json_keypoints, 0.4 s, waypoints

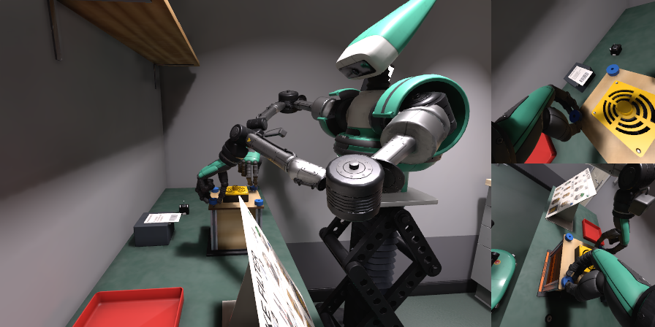R 378 -102 192, -1 -3 -100, 34 94 -3, 9, tips 15 35 124, 24 59 125, 6 59 125, -10 40 66, -21 39 60. L 517 39 182, -1 -1 -100, -93 36 0, 20, tips 15 -29 124, 23 -63 125, 6 -64 125, -10 -43 55, -22 -42 50. Base. Camera 473 798 450, -7 -98 -21, -100 7 0
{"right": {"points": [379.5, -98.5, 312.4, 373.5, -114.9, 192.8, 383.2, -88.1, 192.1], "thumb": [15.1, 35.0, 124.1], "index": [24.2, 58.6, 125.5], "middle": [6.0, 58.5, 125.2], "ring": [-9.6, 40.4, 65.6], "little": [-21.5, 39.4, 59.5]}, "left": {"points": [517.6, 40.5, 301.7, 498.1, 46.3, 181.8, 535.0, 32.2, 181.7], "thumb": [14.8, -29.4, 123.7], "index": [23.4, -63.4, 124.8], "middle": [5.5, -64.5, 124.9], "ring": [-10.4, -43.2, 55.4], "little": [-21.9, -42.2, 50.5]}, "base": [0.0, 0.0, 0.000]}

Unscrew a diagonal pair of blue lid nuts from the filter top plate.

{"right": {"points": [379.4, -97.8, 297.3, 373.5, -113.4, 177.6, 383.7, -87.0, 177.0], "thumb": [15.2, 35.0, 124.1], "index": [24.2, 58.8, 125.5], "middle": [6.0, 58.8, 125.6], "ring": [-9.6, 40.4, 65.7], "little": [-20.8, 38.9, 59.1]}, "left": {"points": [518.1, 40.7, 301.9, 505.4, 44.0, 182.0, 528.8, 35.0, 181.9], "thumb": [15.8, -43.0, 120.0], "index": [22.6, -57.7, 123.6], "middle": [5.4, -57.6, 122.5], "ring": [-10.6, -43.5, 55.2], "little": [-21.4, -41.7, 50.7]}, "base": [0.0, -0.1, 0.000]}
